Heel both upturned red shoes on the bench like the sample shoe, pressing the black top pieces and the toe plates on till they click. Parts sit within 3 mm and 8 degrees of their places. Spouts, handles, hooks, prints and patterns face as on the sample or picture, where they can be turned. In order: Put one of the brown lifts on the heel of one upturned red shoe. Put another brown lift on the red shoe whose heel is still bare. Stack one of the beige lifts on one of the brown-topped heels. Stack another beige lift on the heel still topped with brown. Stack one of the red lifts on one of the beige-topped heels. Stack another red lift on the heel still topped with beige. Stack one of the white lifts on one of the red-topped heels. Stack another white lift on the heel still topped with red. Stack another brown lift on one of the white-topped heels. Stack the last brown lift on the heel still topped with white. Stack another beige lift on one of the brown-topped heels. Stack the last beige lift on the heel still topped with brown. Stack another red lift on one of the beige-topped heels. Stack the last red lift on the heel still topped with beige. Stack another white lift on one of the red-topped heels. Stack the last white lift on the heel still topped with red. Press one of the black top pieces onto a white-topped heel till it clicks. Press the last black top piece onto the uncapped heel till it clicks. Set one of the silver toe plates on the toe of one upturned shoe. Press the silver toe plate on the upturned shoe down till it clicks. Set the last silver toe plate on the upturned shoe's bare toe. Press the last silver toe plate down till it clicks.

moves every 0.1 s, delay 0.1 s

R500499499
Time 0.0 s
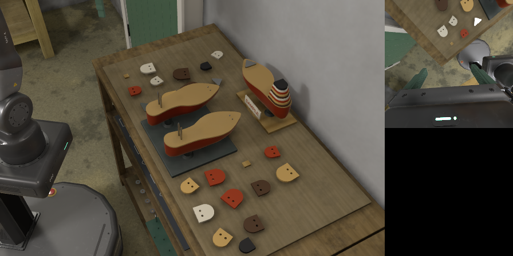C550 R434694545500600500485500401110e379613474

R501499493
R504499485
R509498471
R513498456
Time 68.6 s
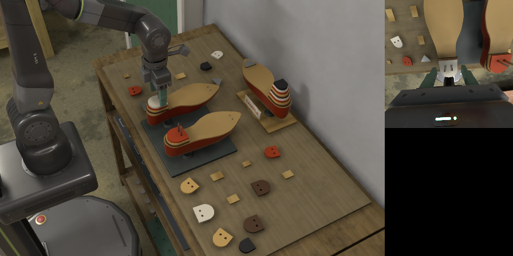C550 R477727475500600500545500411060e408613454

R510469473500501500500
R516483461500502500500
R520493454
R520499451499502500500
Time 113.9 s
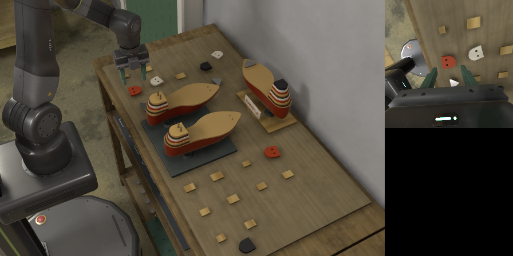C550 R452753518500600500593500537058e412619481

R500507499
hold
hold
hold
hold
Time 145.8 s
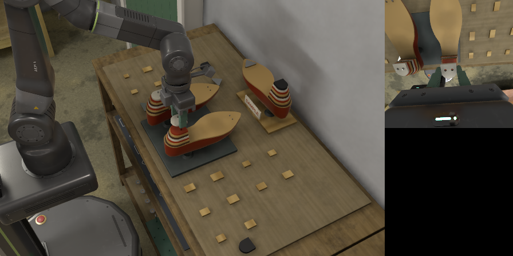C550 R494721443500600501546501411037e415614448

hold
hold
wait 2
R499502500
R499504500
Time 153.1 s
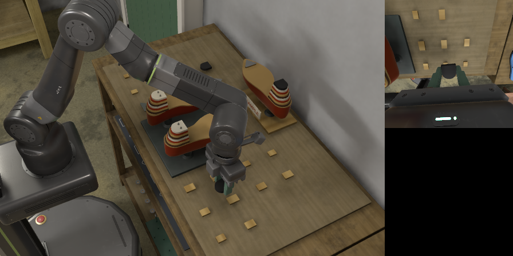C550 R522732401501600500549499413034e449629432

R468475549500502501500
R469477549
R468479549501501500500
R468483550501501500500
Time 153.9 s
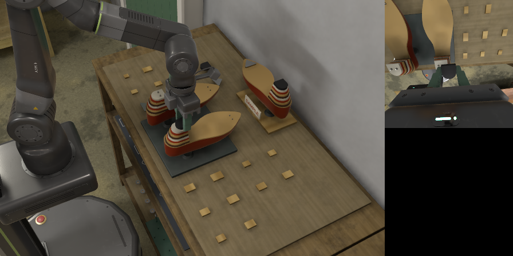C550 R496719440500600499546499411034e417614447

R496513508
R499509502
hold
hold
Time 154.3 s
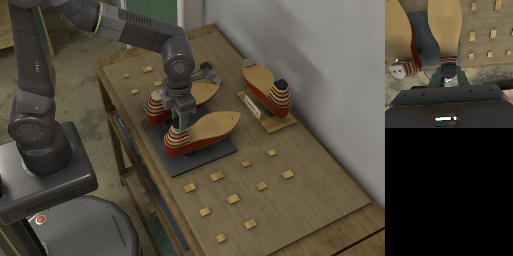C550 R494723444500600500546500411034e417614449

hold
R499500500
R499501500
R499503500
R499505500
R499505500
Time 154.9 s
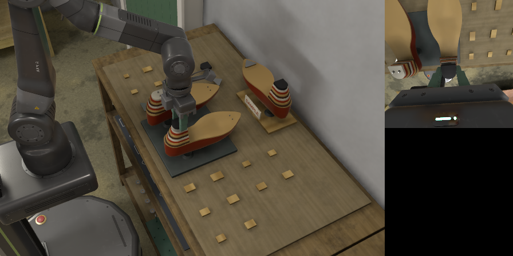C550 R494724444500600500546500411034e417614449

R500505500
R499505500
R499506500
R499508499
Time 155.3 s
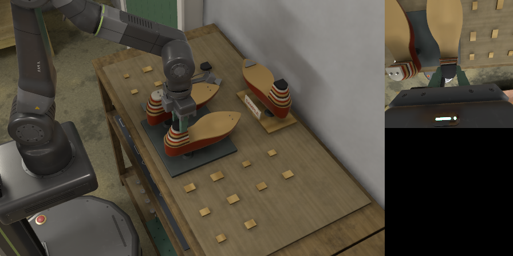C550 R494726444500600500546500411034e418614449

R499500500
hold
hold
hold
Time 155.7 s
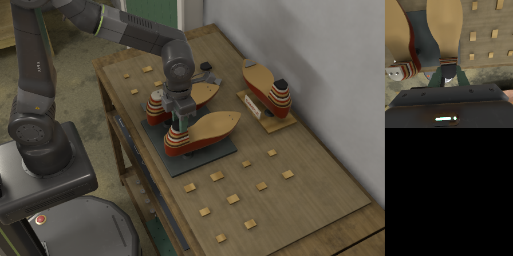C550 R494726444500600500546500411034e418614449

hold
hold
R499500499500500500511
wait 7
R499494501
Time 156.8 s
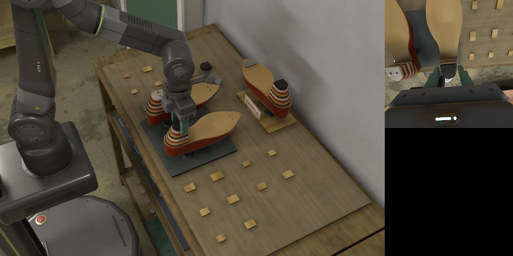C550 R494726443500600500546500411045e418614449

R500485502
R501481510
R503485522
R507493536500500500503
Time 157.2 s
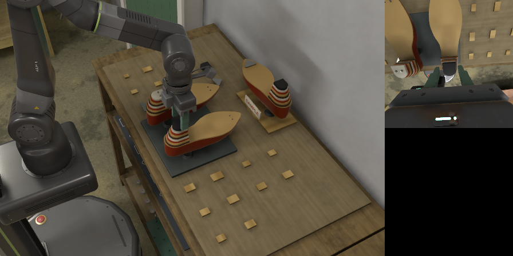C550 R494721445500600500546500411045e416614449

R509503547
R511509553
R510512554
R510513554
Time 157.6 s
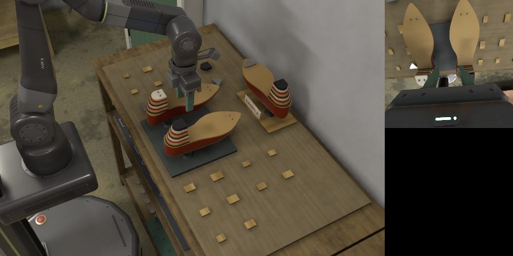C550 R498721464500600500546500411048e419615454

R510514554
R510514554
R510513554
R510513553
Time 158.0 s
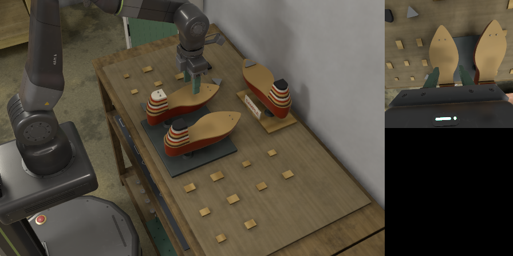C550 R503727487500600499546500411048e428619465

R511513553
R511514553
R510515553
R509516552
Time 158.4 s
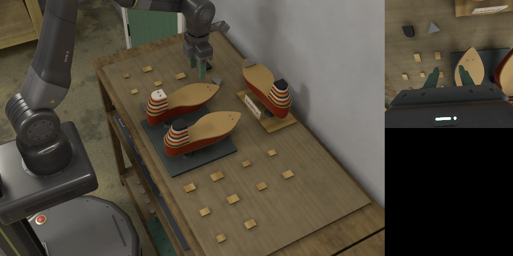C550 R508733511500600500546500411048e436626478

R509516551
R510518551
R510521550
R509526545
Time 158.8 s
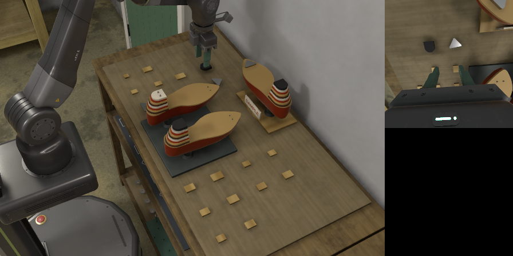C550 R512740533500600500546500411048e443636492

R507532538
R505532526
R502525512
R500514502
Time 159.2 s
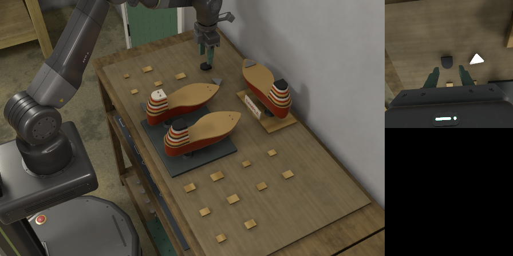C550 R515754550500600499546500411048e449649504

R499505499
R500501499
hold
R500499499
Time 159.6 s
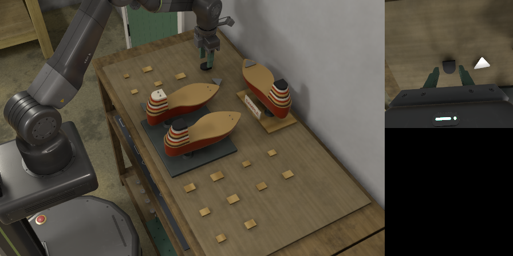C550 R515758551500600500546500411048e450651506

hold
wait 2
R499503499
R499512498
R499515498
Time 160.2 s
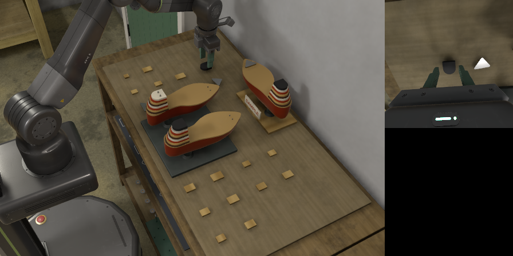C550 R515758551500600500546500411048e450652506

R500512498
R500505499500500499475
R499501499
R499499499500500500500
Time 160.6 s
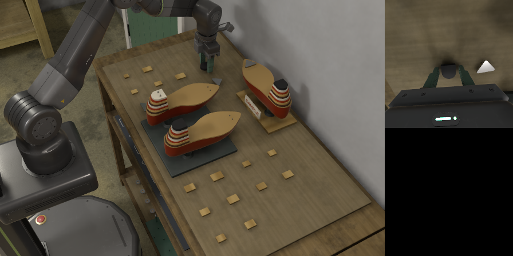C550 R515763551500600500546500411048e451654507

hold
hold
hold
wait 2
R499489499
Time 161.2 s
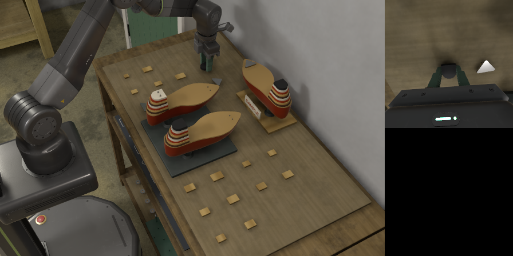C550 R515764551500600500546500411034e451654507

R498476496
R492461485
R486453472
R480453460
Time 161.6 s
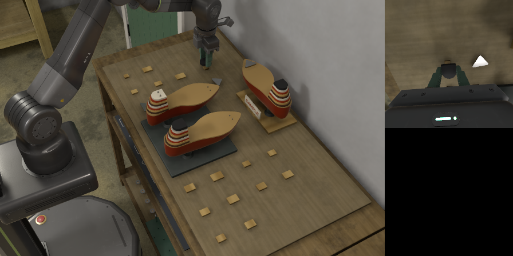C550 R514755548500600500546500411034e448648503

R476460452
R473466448
R472469446
R472472444
